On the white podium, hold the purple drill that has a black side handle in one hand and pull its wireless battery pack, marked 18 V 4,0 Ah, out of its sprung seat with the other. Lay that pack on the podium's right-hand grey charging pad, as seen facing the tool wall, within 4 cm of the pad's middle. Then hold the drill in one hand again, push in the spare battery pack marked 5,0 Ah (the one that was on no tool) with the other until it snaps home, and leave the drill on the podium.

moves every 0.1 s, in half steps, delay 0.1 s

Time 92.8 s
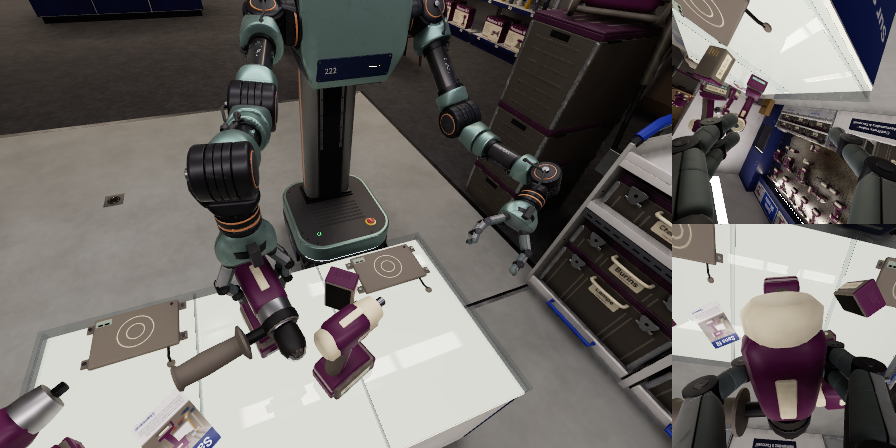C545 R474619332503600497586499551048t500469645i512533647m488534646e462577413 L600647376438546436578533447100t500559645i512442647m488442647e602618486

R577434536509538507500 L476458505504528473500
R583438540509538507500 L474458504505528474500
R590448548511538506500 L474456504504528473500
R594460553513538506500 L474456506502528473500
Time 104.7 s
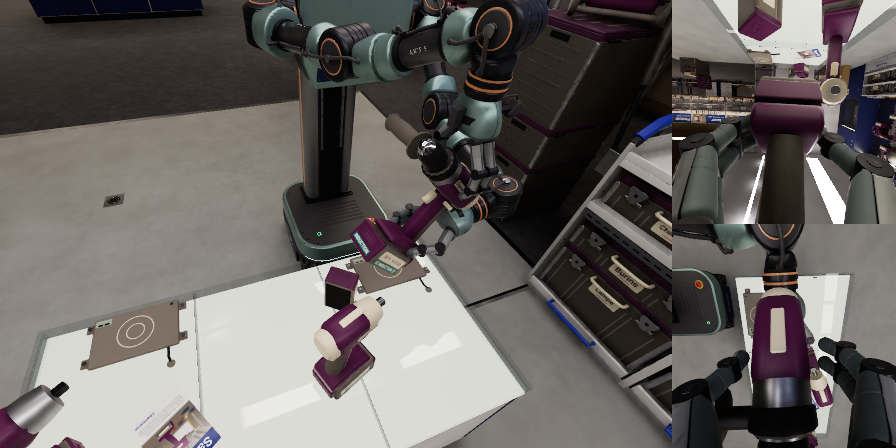C545 R557587370500600500537500407076t500453646i512545647m488546647e510555429 L540624365408520465536500407058t500540645i512465647m488465646e579601463

R495488509 L500550532
R496490510 L497550536502502499500
R495490509 L496548540
R495488509t500502500 L499544541
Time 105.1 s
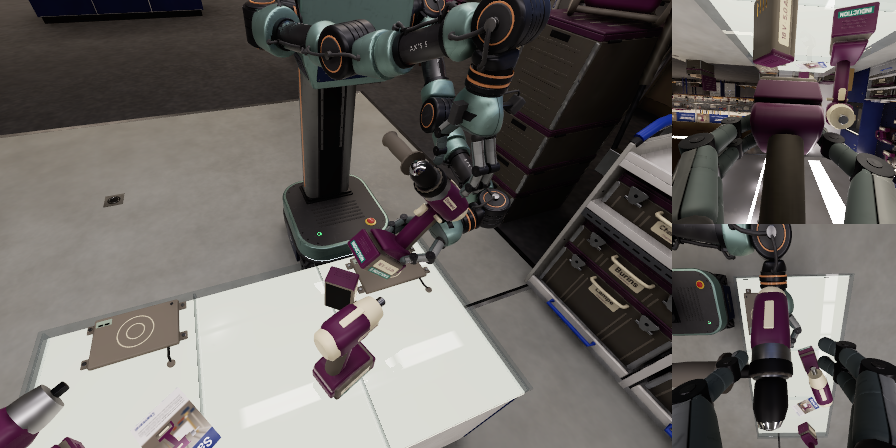C545 R557586370500600500537500407077t500452646i512545647m488546647e510554429 L540637371407519467533501406058t500540645i512465647m488465646e579605466

R494488507499500498500t500501500 L499544541
R493488498502500493500 L498532533
R489488489503500486500t500496500i500505500m500504500 L496518523
R484486482503502480500 L499504513
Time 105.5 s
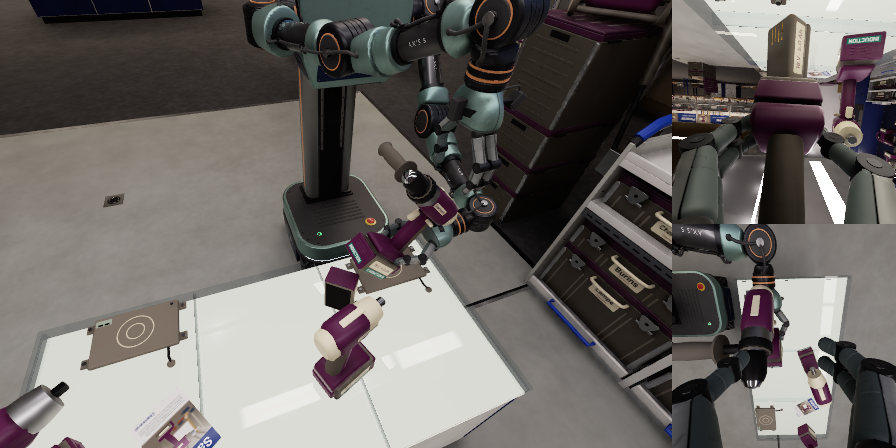C545 R557584370503600501537500407076t500453646i512545647m488546647e509553429 L540647378408519467534500406058t500540645i512465647m488465646e578613472

R482484477504502477500t500496500m500504500
R474484474507502474500t500495500i500506500m500506500
R467482470509502468500i500504500m500504500
R455490468512502465500t500490500i500509500m500510500 L499488503501500497500
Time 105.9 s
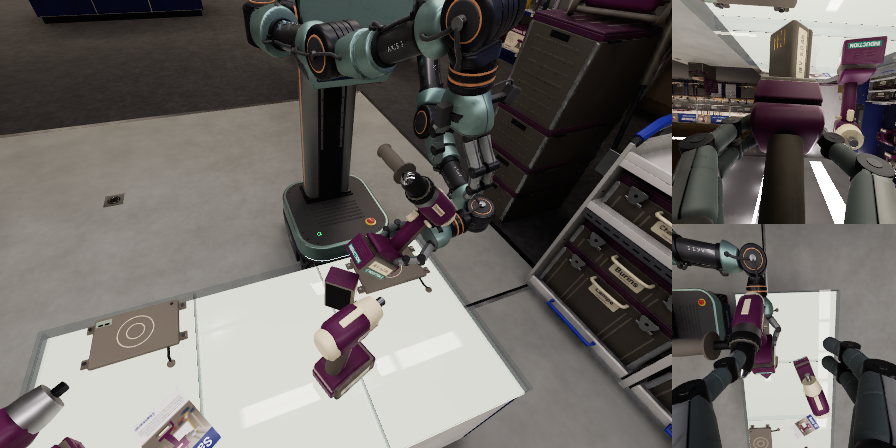C545 R554581364520598505535497406087t500447646i512552647m488552647e503553425 L540648379408519467534500406058t500540645i512465647m488465646e578614473

R449500469514500464500t500492500
R440514472515500466500i500506499
R437528476515500466500 L500490504
R432552482515500468500
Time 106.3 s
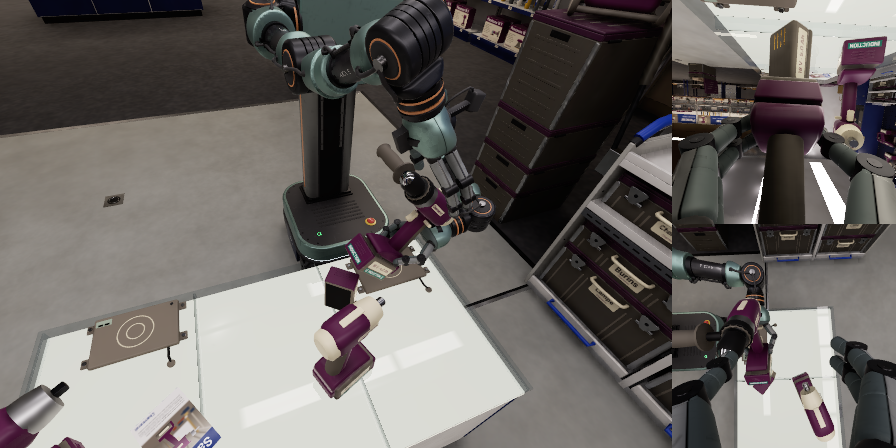C545 R544583356543589514534499406103t500439646i512559647m488560647e491558418 L540648378408520467534500406058t500540645i512465647m488465646e578614473

R431570489513498469500
R437586499509498475500
R446592511506500483500
R455594522503500490500
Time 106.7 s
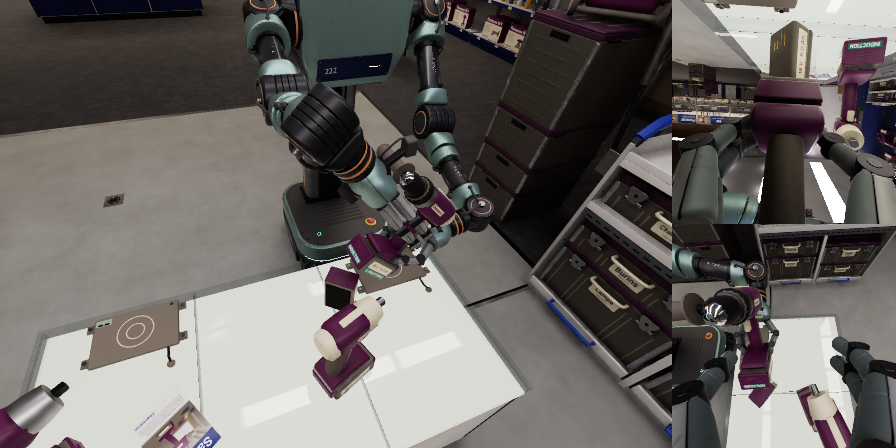C545 R531598353559578522535500406104t500439646i512560646m488560647e478574415 L540648378408520467534500406058t500540645i512465647m488465646e577615473

R461594531
R463590538496500501500
R463586543496500506500
R466568544497498508500
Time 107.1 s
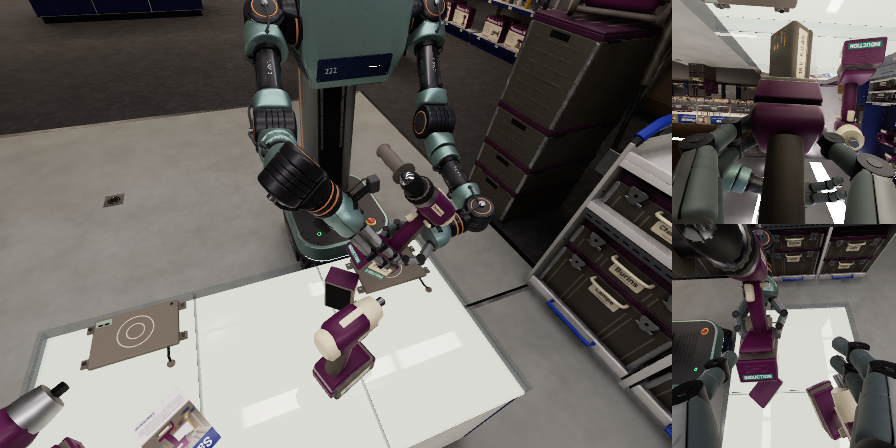C545 R523618359561577521534499406104t500439646i512560646m488560647e470595420 L540648378408520467534500406058t500540645i512465647m488465646e577615473

R468554543497496510500
R470540540497496510500
R473534536498498512500
R484516524
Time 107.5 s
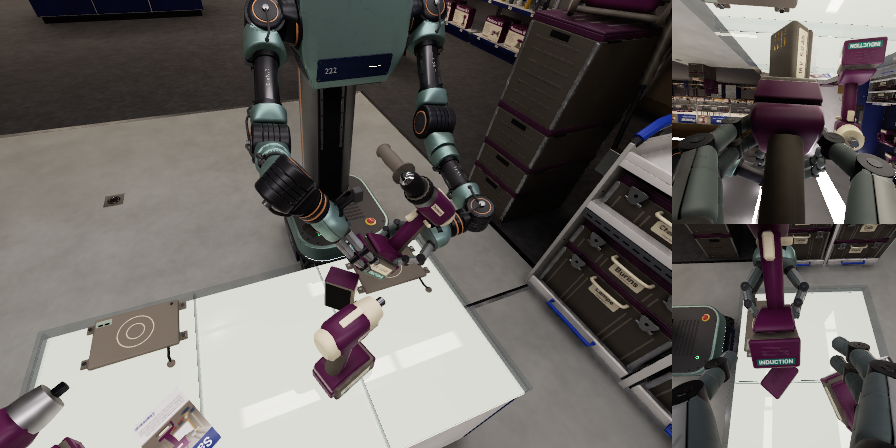C545 R516629367555581521536499407104t500439646i512560646m488560647e465607427 L540648379408520467534500406058t500540645i512465647m488465646e578614473

R494504511
R500496504
hold
hold
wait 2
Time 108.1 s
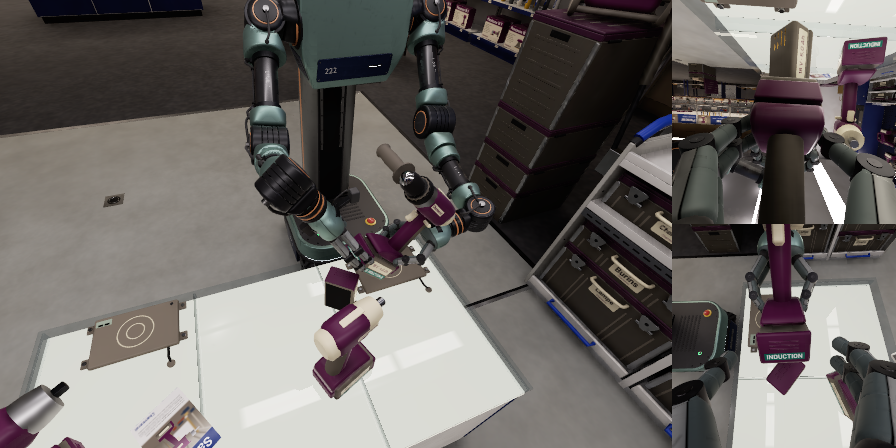C545 R515631368553582521536500407104t500439646i512560646m488560647e464610429 L540648378408520467534500406058t500540645i512465647m488465646e578614473

L503488501
hold
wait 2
R507504508
R517516510
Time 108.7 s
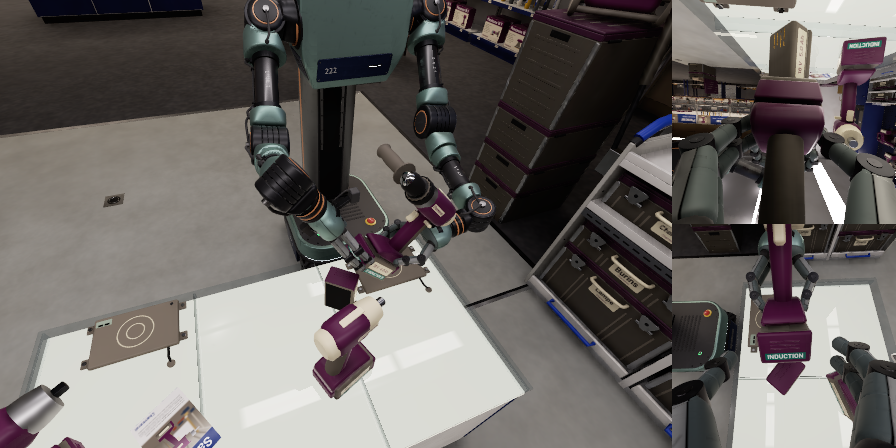C545 R515631368553582521536500407104t500439646i512560646m488560647e464610429 L540648378408520467534500406058t500540645i512465647m488465646e578614473

R526530516 L501488504
R530540516
R530544516
R532540515
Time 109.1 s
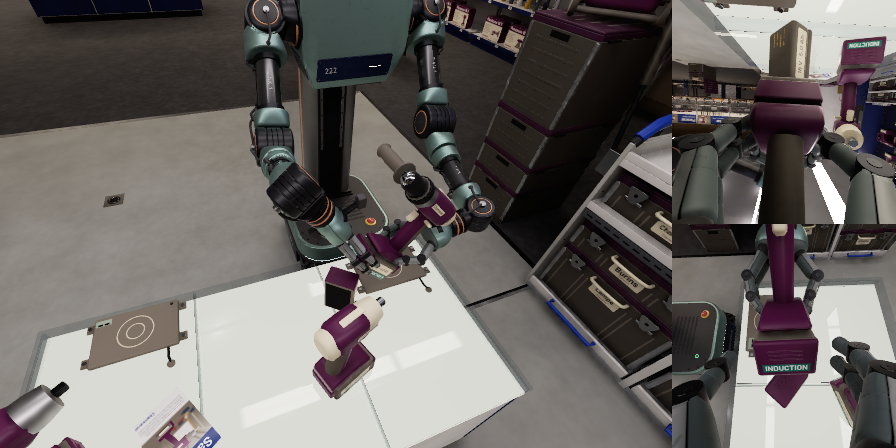C545 R519637370553582521536500407104t500439646i512560646m488560647e467613432 L540648378408520467534500406058t500540645i512465647m488465646e578614473

R529540514
R527540515t500505499i500495500m500497499
R522532513
R517520510t500504500m500496500
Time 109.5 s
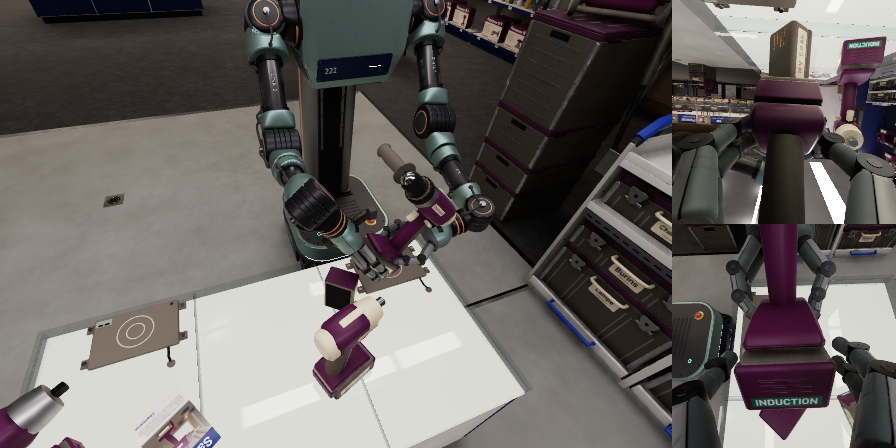C545 R525647373553582521536500407103t500440646i512559646m488560647e471616435 L540648378408520467534500406058t500540645i512465647m488465646e578614473

R509508505i500498501m500499501
Rt500507501i500494501m500495501
Rt500499500i500498500m500498500
Rt500504501i500494500m500494500
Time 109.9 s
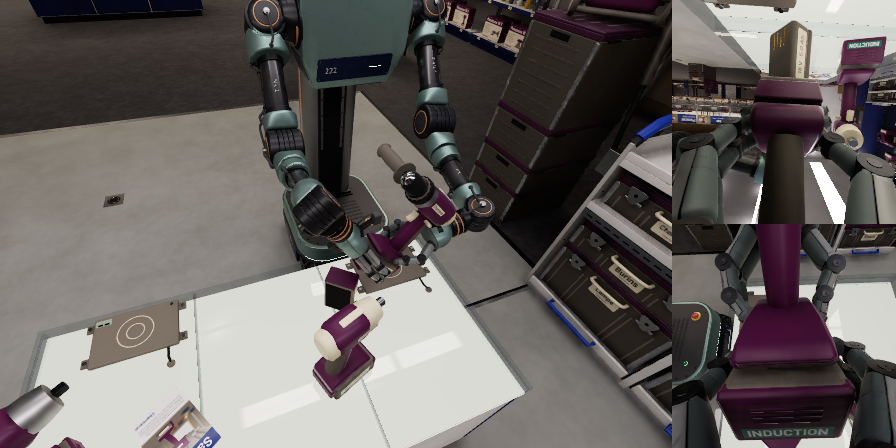C545 R528650373553582521536500407094t500445646i512555647m488556647e472616436 L540648378408520467534500406058t500540645i512465647m488465646e578614473

R500496504t500501500m500497500
R500496504t500503500i500496500m500496500
Ri500495500m500496500
Rt500503500i500501500
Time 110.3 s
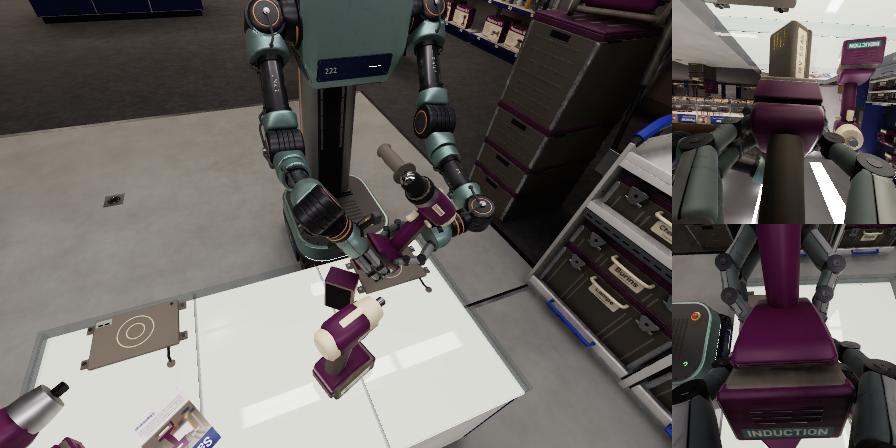C545 R528650374553582521536500407085t500448646i512549647m488551647e472616437 L540648378408520467533500406058t500540645i512465647m488465646e578614473

Rm500496500
Rt500503500m500496500
Rt500503500m500496500
Rt500503500m500496500
Rt500503500m500496500
Rt500503500m500501500
hold
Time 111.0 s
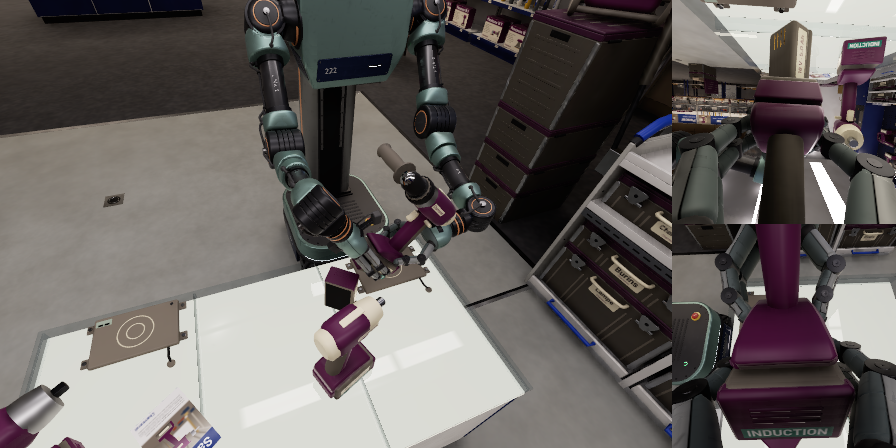C545 R528650374553582521536500407077t500453646i512550647m488545647e472616436 L540648378408520467533500406058t500540645i512465647m488465646e578614473

Rt500502500
Rt500502500
hold
Rt500502500
Rt500504500
hold
Ri500497500m500497500
Rt500513498i500488500m500489499
Rt500523495i500480499m500481498
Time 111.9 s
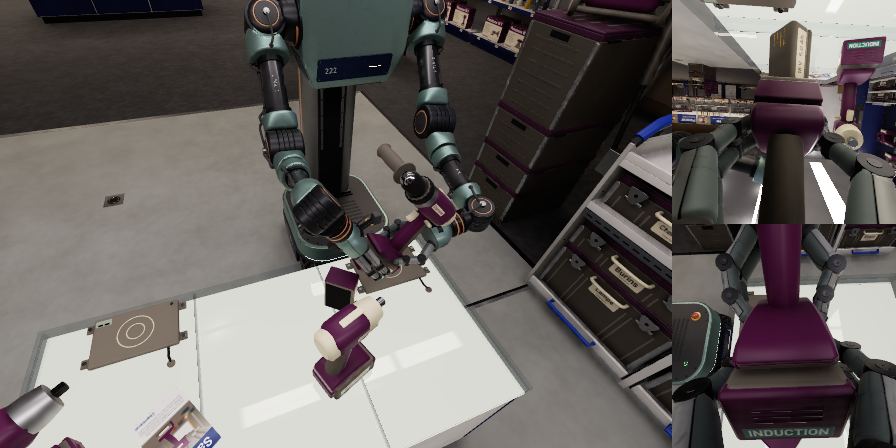C545 R528650374553582521536500407073t500458646i512549647m488546647e472616437 L540648378408520467534500406058t500540645i512465647m488465646e578614473

Rt500527494i500481499m500479498
Rt500529493i500481498m500476497
Ri500481498
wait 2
Rt500526497i500485500m500479498
Rt500543497i500477503m500473502
Rt500561495i500472507m500470506
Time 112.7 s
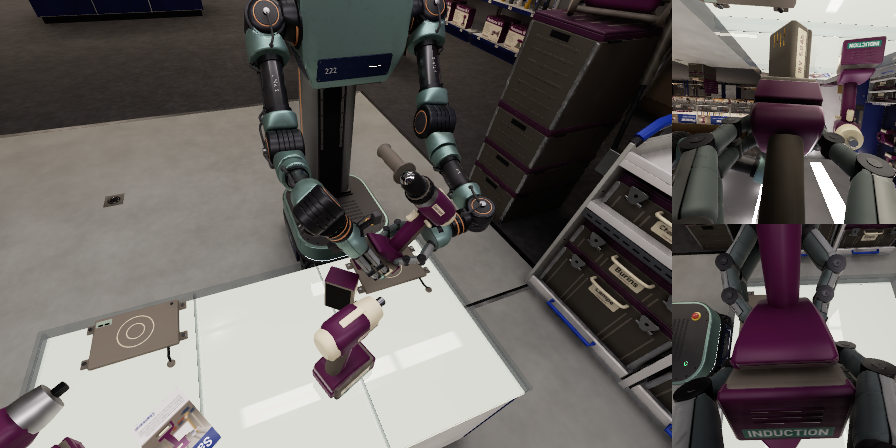C545 R528650374553582521536500407068t500459646i512545647m488544647e472616436 L540648378408520467534500406058t500540645i512465647m488465646e578614473

Rt500576486i500467508m500466508
Rt500577479i500464505m500466505
Rt500580476i500462503m500466503
Rt500598469m500456501
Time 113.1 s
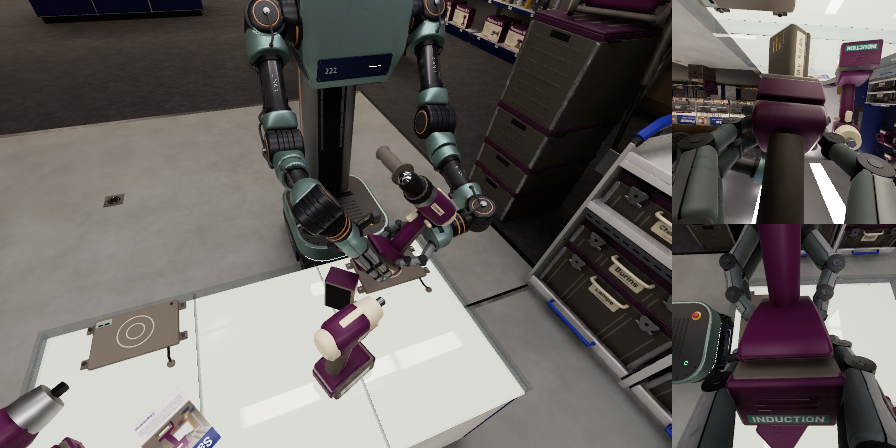C545 R527650373553582521537500407092t500447654i512556654m488554654e472616436 L541649378408521467534500406058t500540645i512466646m488465646e578614473

Rt500591480i500452501m500452500
Rt500586486i500403469m500404466
Rt500572494i500392407m500396404
Rt500568490i500437369m500438367
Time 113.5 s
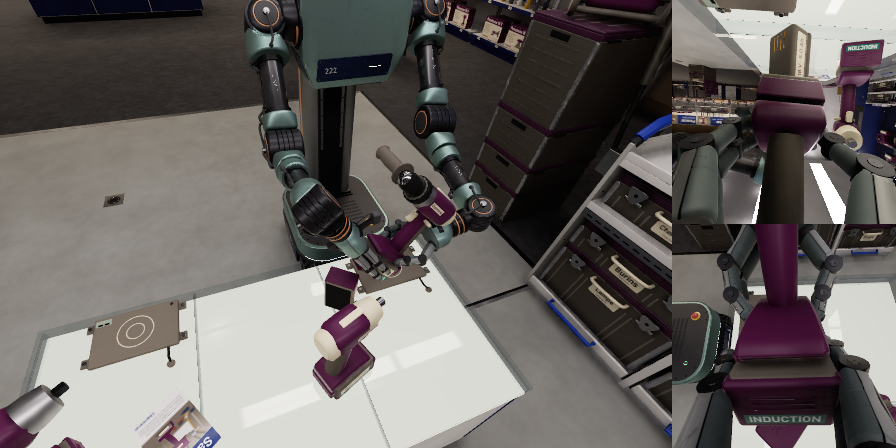C545 R527650373553582520536500407086t500438652i512542655m488542655e472616436 L540649379408521467533501406058t500540645i512465646m488465647e578614473

Rt500557488i500451368m500452366
Rt500544488i500449369m500449367
Rt500551485i500457367m500463366
Rt500558482i500470367m500474366
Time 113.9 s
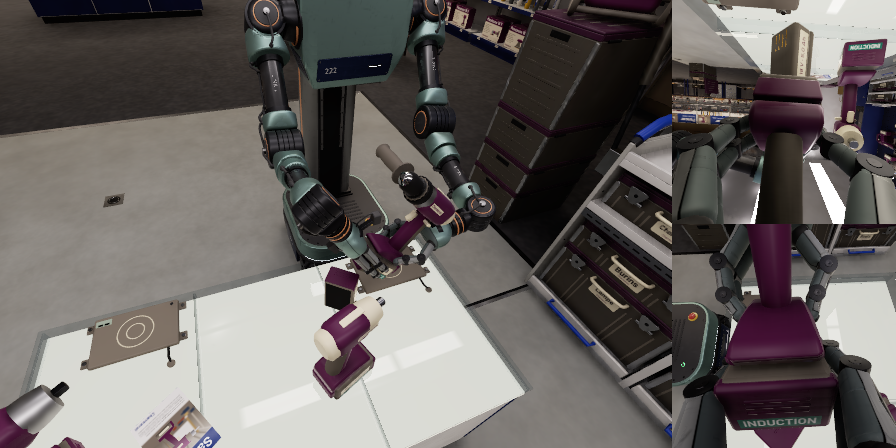C545 R528650373554582519535499406067t500452650i512536654m488536654e472617437 L540648379408520468533501406058t500539645i512464646m488464647e578615474

Rt500563479i500473366m500476365
R498492505t500567476
R493484494t500569476
R489476487
R483472490
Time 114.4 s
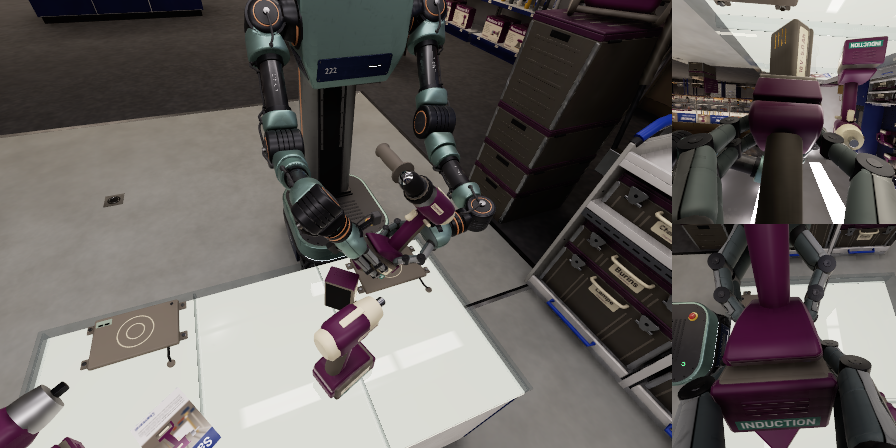C545 R527649371554582519535499406067t500451649i512535653m488535654e472616436 L540647378408520467534501406058t500539645i512464646m488464647e578614473

R478468494t500571475 L505496507
R474464493t500570478
R470460490t500570476
R468458489t500567480
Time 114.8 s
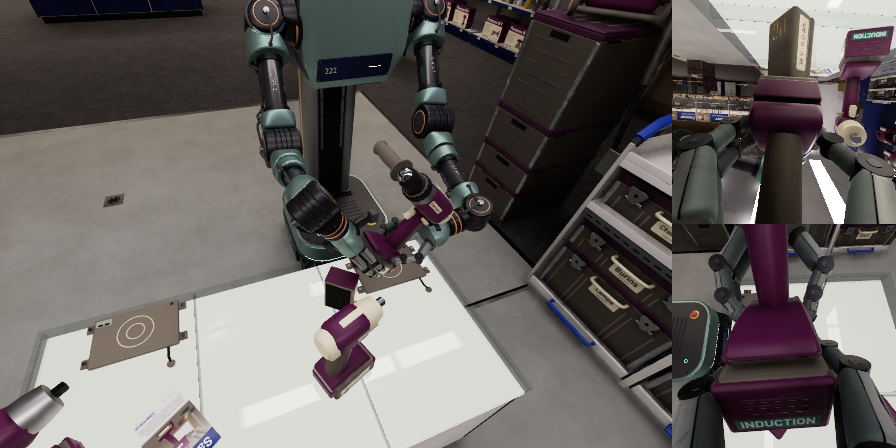C545 R524646370553583519535499406067t500451649i512534653m488535654e471614434 L537645377407518467534501406058t500539645i512464646m488464647e576614473

R470460490t500566482
Rt500569479
R485470495t500566481
R485472495t500567482
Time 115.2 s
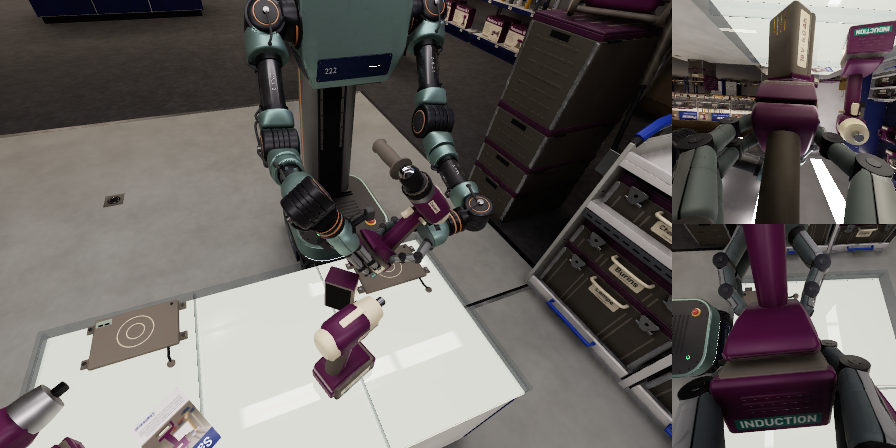C545 R522644369552584519535499406067t500451649i512534653m488535654e470614433 L537645377407517467533500406057t500538645i512463647m488465647e576614473

Rt500568481
R491482499t500567482
R501496502t500568481
R510508504502500493500t500567482
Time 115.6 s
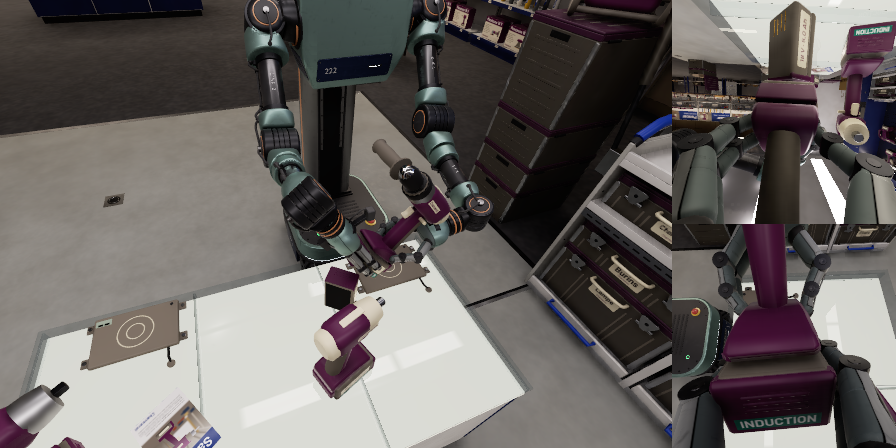C545 R523645370552584519535499406067t500450649i512534653m488534654e470614433 L537645377407518468533500406057t500538645i512463647m488465646e576614472

R514512507t500568481
R509506507t500567482
R504498505t500568481m500478366 Lt500473493i500522495m500517497
Rt500567482 L501498504497498499500t500486498i500511498m500509499
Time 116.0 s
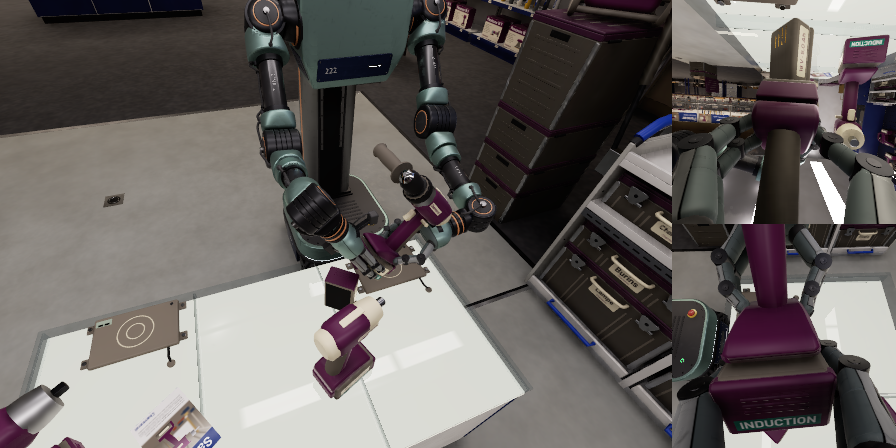C545 R525648370553582519536498407067t500450649i512534653m488534654e471615435 L540648378407519468533501406055t500538645i512463647m488469645e578614473

Rt500568481 Lt500501500i500501500m500501500
Rt500567482 Lt500502500i500499500m500499500
Rt500568481 Lt500503500i500498500m500497500
Rt500567482 Lt500504500i500497500m500496500
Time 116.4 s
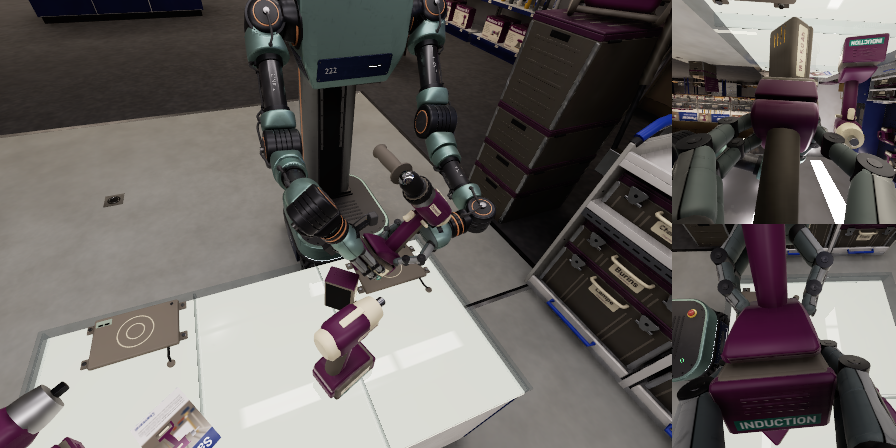C545 R526649370554582519536498407067t500450649i512533653m488534654e471615435 L540647378407518467533500406059t500541645i512461647m488468645e578613473

Rt500568481 Lt500505500i500495500m500490501
Rt500567482 Lt500503500m500489501
Rt500568481 Lt500501500i500498500m500490501
Rt500567482 Lm500496500
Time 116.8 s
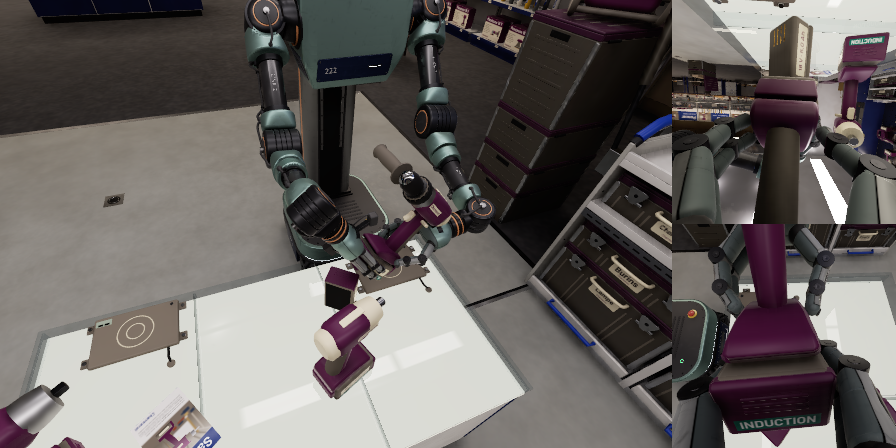C545 R526649370554582519536498407067t500450649i512533653m488534654e471615435 L540648378407517467533500406071t500544645i512457647m488457646e578614473

Rt500569481 Lm500499500
Rt500567482 L497494503501498497500m500501500
Rt500569481 L490492502501494502500
Rt500567482 L486490501500492504500
Rt500569481 L486490501500490504500
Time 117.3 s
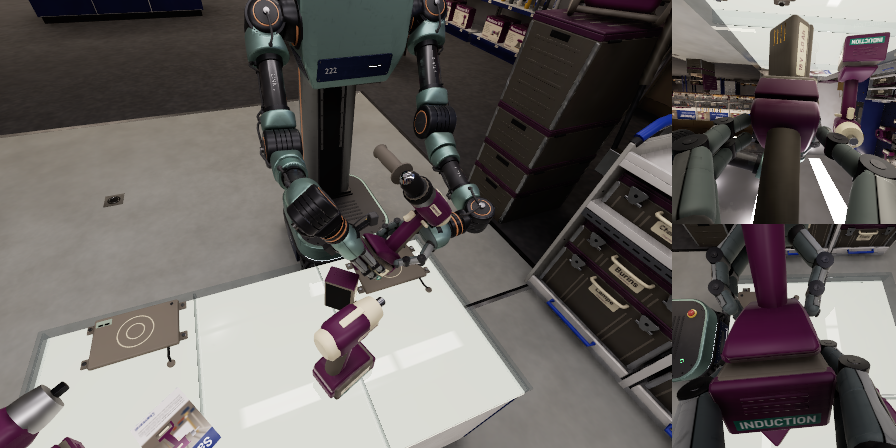C545 R525649370553583519536498407067t500450649i512533653m488534654e471615435 L539647378407516466535501406071t500544645i512457647m488456646e577615473

Rt500568483 L487492501499492503500
Rt500569481
R505488502t500568483
Rt500569481 L493496503
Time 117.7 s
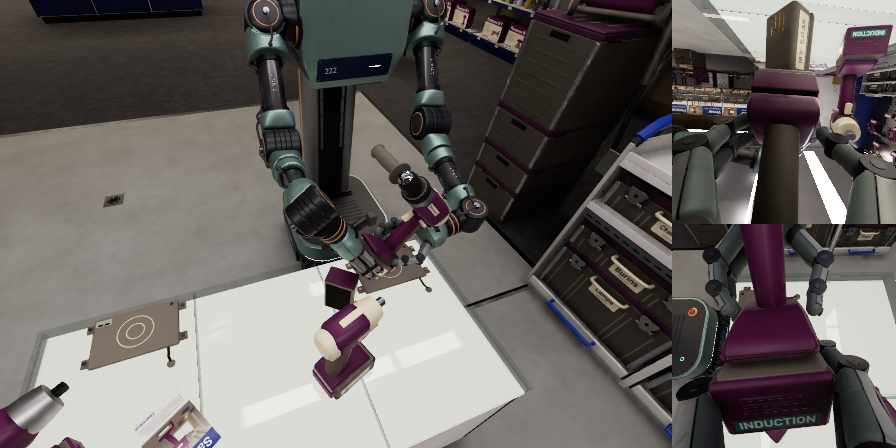C545 R525649370553583519537498407067t500449649i512533653m488533654e471615435 L538647378408512462538502408071t500544645i512457647m488456647e576617475

Rt500568483
Rt500569481
Rt500568483 L493500505
Rt500569481 L493508505
Rt500568483 L492512507
Rt500569481
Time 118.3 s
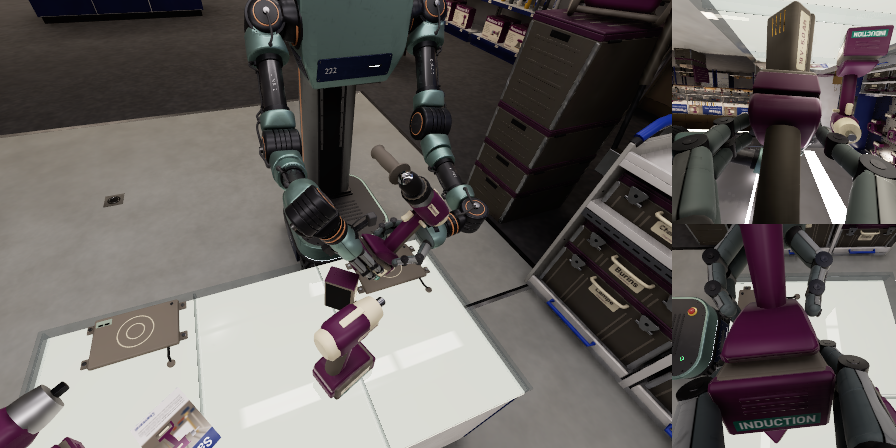C545 R525649370553583519537498407067t500449649i512533653m488533654e471615435 L538647378408511462538502408071t500544645i512457647m488456647e576617475

Rt500568483
Rt500569481
Rt500568483
Rt500569481 L496498501
Rt500568483 L494500500
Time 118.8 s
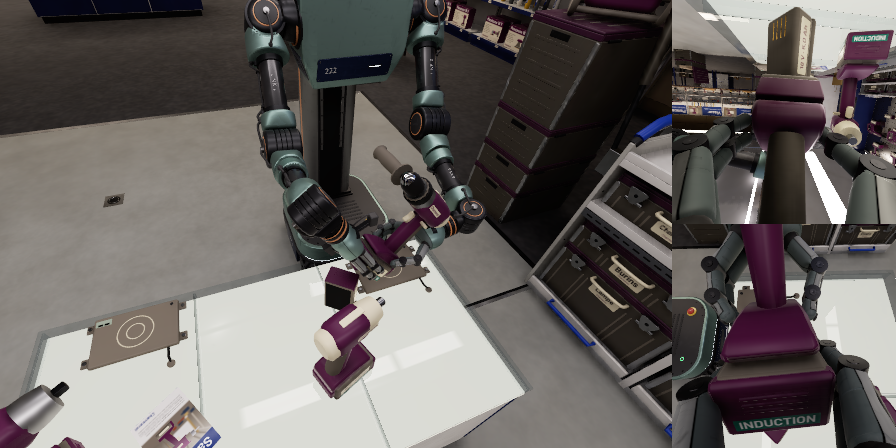C545 R525649370552583518536498407067t500449649i512533653m488533654e471615435 L537649378408512462539502408071t500544645i512457647m488456647e576617476

Rt500569481 L491500499
Rt500568483
Rt500569481
Rt500568483
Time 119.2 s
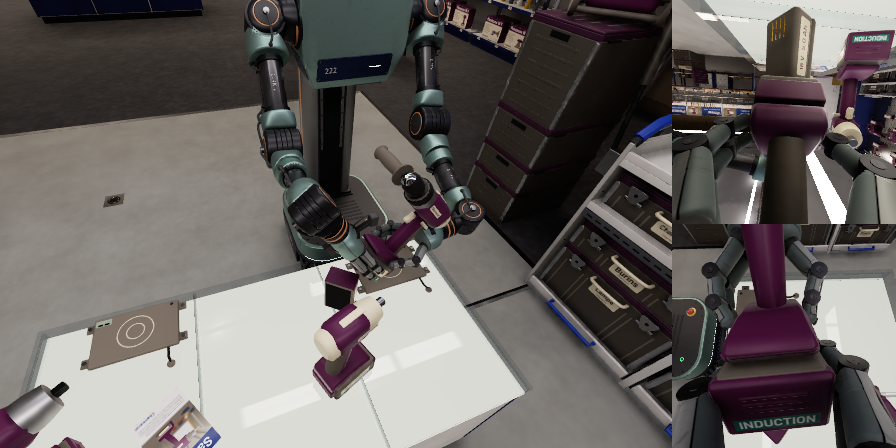C545 R525649370552583518536498407067t500449649i512533653m488533654e471615435 L536649378409512462539501408071t500544645i512457647m488456647e575617475

Rt500569481
Rt500568483 Lt500496500i500504500m500504500
Rt500569481 Lt500495500i500505500m500505500
Rt500568483 Lt500495500m500505500
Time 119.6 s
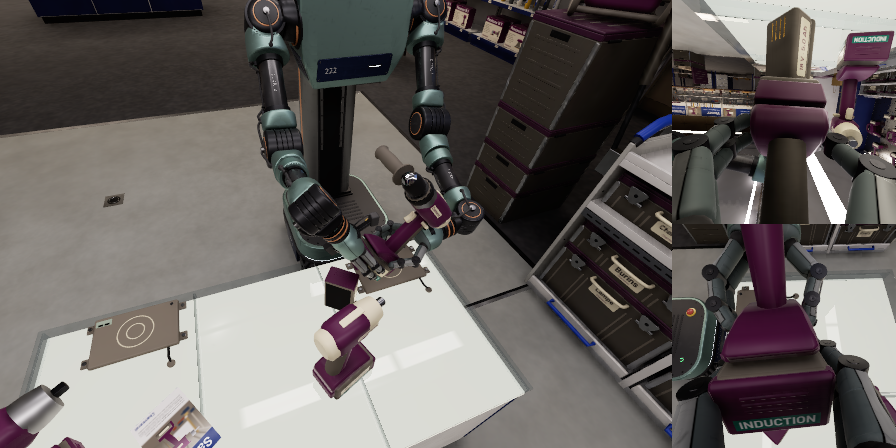C545 R525649370552583518535498407067t500449649i512533653m488533654e471615435 L536649378409512461539501408068t500543645i512458647m488458647e575617475

Rt500569481 Lt500501500i500505500m500505500
Rt500568483 Lt500501500i500500499m500505500
Rt500569481 Lm500505500
Rt500568483 Li500499500m500505500
Rt500569481 Li500501500m500501500
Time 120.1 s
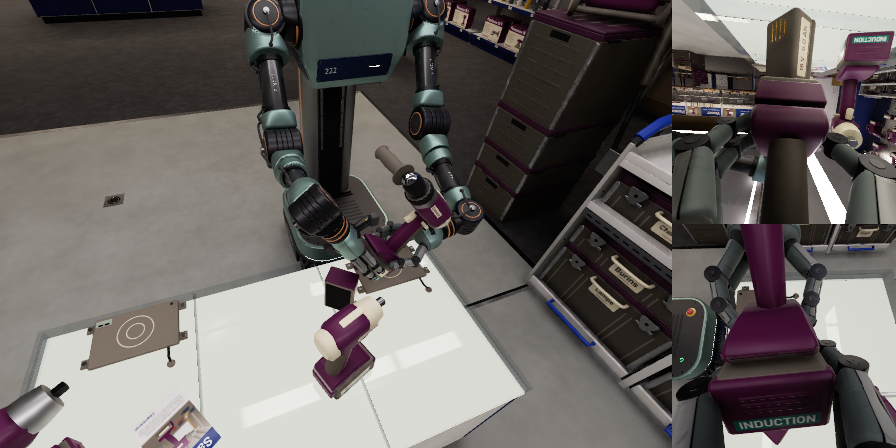C545 R525649370552583518535498407067t500449649i512533653m488533654e471615435 L536649378409512461539501408065t500544645i512459646m488465647e575617475

Rt500568483 Lt500489499i500508500m500507499
Rt500569481 Lt500479497i500516498m500514497
Rt500568483 Lt500471494i500521496m500521495
Rt500569481
Rt500568483 Lt500471493i500522496m500522495
Rt500569481
Rt500568483
Rt500569481 Lt500478496i500516498m500517497
Rt500568483 Lt500493499i500506499m500506499
Rt500569481 Lt500501500i500499500m500499500
Rt500568483 Lt500502500i500498500m500498500
Rt500569481 Lt500503500i500497500m500497500
Rt500568483
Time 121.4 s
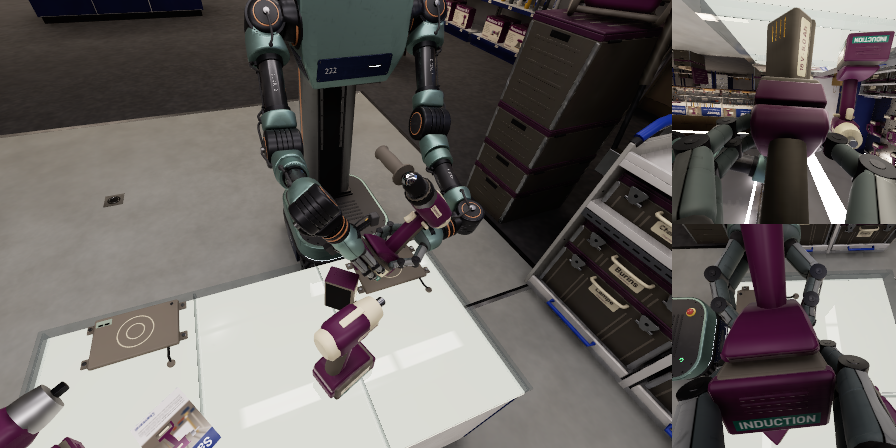C545 R526649370552583518535498407067t500449649i512533653m488533654e471615435 L536649378409512461539501408066t500544645i512459646m488463646e575617475

Rt500569481
Rt500568483 L504494505
Rt500569481 L507492506
Rt500568483 Lt500499500m500496500
Rt500569481 Lt500498500
Rt500568483 Lm500496500
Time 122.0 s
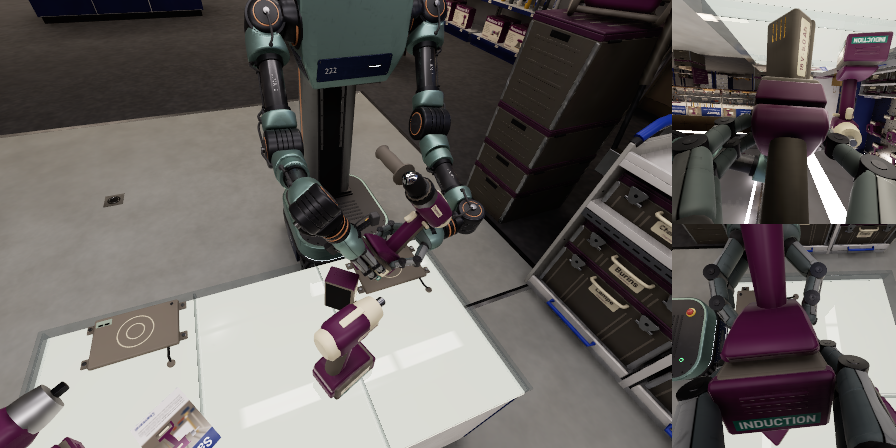C545 R526649370552583518535498407067t500449649i512533653m488533654e472615435 L537649378409513462539502408068t500545645i512458646m488461646e575617476

Rt500569481 Lt500495500i500505500m500505500
Rt500568483 Lt500499500m500505500
Rt500569481 Li500505500
Rt500568483 Li500500501m500505500
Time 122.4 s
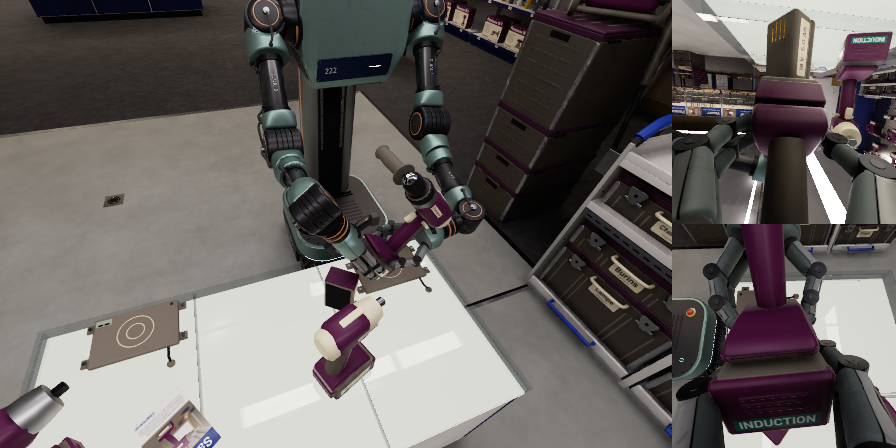C545 R526649370552583518535498406067t500449649i512533653m488533654e472615435 L537649378409513461539502408064t500543645i512461646m488463646e575617476

Rt500569481 Lm500505500
Rt500568483 Lm500505500
Rt500569481 Lt500494500i500505500m500503500
Rt500568483 Lt500483498i500513498m500511498
Rt500569481 Lt500473495i500520496m500518496
Rt500568483 Lt500472494i500521496m500521495
Rt500569481 Lt500471493i500522495m500522494
Rt500568483
Rt500569481 Li500521496
Rt500568483 Li500519496m500522494
Rt500569481 Li500516498m500523494
